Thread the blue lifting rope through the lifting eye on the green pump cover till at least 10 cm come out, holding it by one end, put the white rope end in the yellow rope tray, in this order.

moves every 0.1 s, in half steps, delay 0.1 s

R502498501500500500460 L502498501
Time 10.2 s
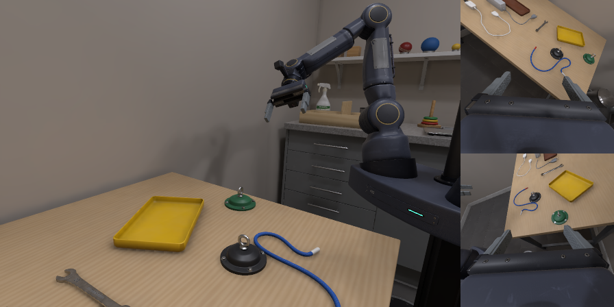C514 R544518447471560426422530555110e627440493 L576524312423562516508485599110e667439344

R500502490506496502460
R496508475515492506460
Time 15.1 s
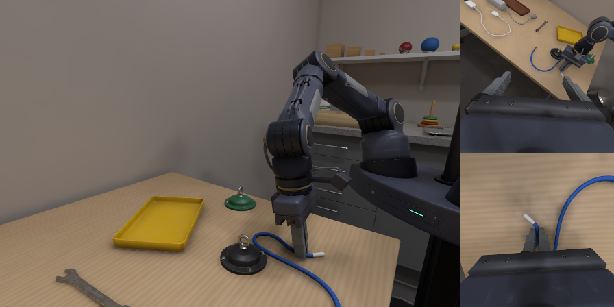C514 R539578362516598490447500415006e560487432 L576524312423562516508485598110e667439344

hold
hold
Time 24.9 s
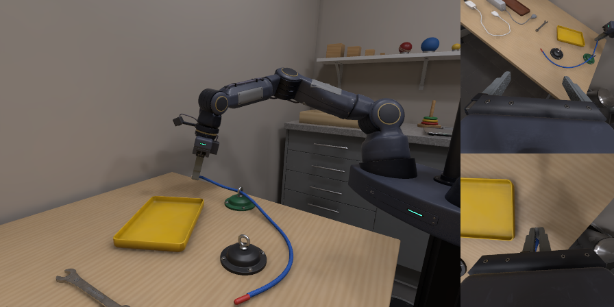C514 R473563432473596495491502600007e551494478 L576524312423562516508485599110e667439344

R450472406511470513500
R456478404511470513500
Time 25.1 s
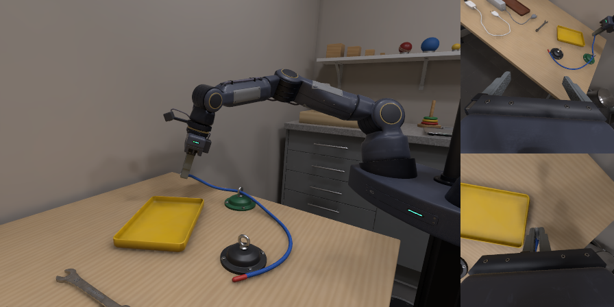C514 R467560423469595496480498598007e549497467 L576524312423562516508485599110e667439344

R462486400509470521500
R464492397506470529500
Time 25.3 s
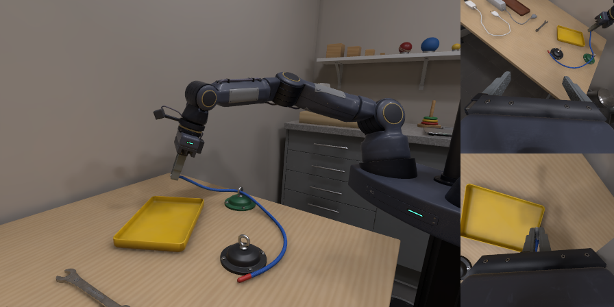C514 R462558413465593496470493595007e548500457 L576524312423562516508485599110e667439344

R468502398504470535500
R474512400504470535500e504528451
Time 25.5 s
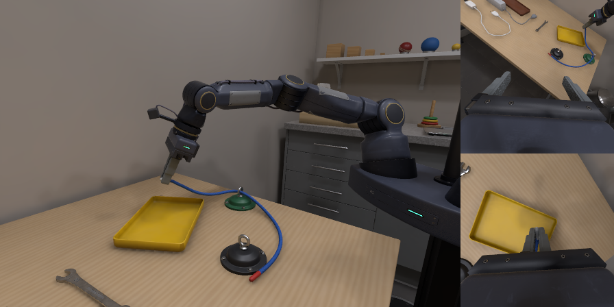C514 R459557402455589493461487591007e549502450 L576524312423562516508485599110e667439344

R487534423507474528500e502532464
R498552449511476518500e500536473
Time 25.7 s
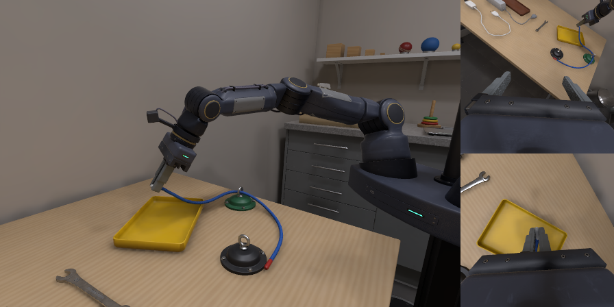C514 R456559392446583490453480586007e549505446 L576524312423562516508485599110e667439344

R504558474513482509500
R509552491509490504500
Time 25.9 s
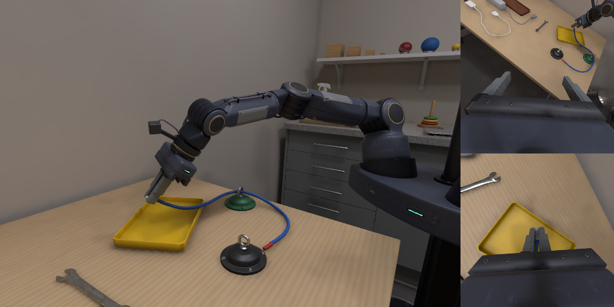C514 R456566387442581489448473581007e549509444 L576525312423562516508485599110e667439344

R506544502504496501500
R505540504
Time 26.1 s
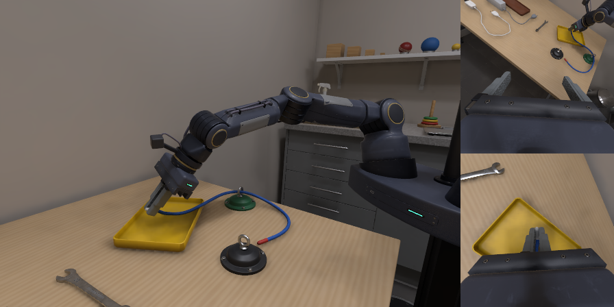C514 R457571387442581490446470579007e549511443 L576524312423562516508485598110e667439344

R503524502
R503506502500500500500
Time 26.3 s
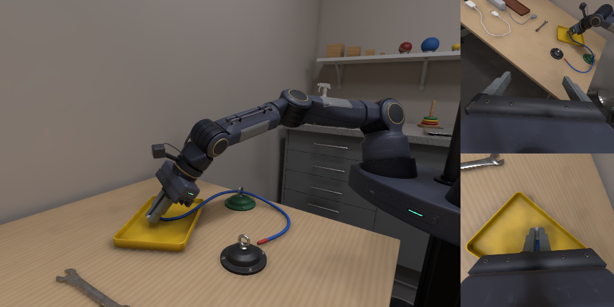C514 R457575387442581490445470578007e549512443 L576524312423562516508485599110e667439344

hold
hold
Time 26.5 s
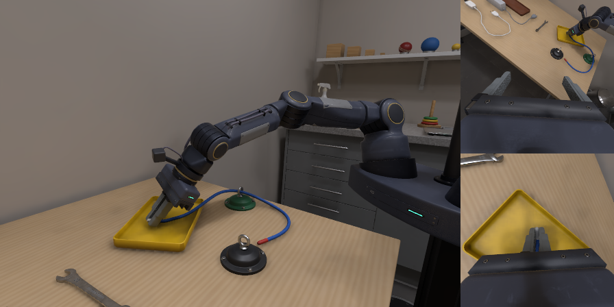C514 R457575387442581490445470578007e549512443 L576524312423562516508485598110e667439344

R502498501500500500514
hold
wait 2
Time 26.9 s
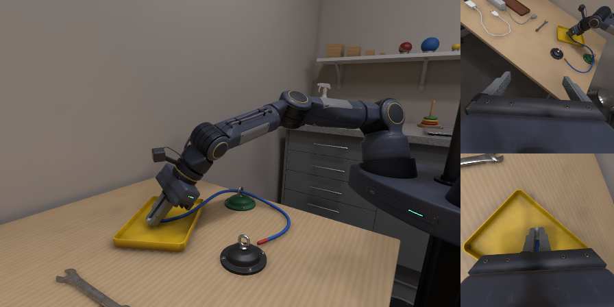C514 R457575387442581490445470578008e549512443 L576524312423562516508485598110e667439344

hold
hold
